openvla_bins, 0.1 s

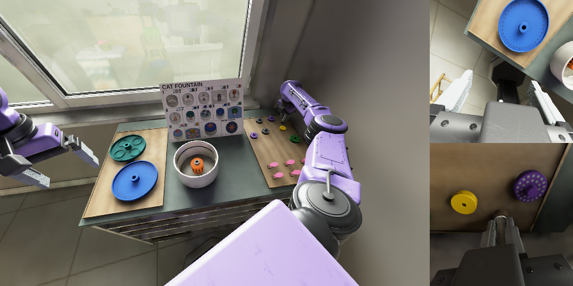R 422 -151 869, 24 54 81, -41 -70 59, 17. L -358 69 352, 0 64 77, 84 -41 35, 94. Base. Head -32 50. Camera 612, 0 -64 -77

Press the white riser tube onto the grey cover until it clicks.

126 124 121 128 128 128 0 128 128 128 128 128 128 255 128 128 128 128 128
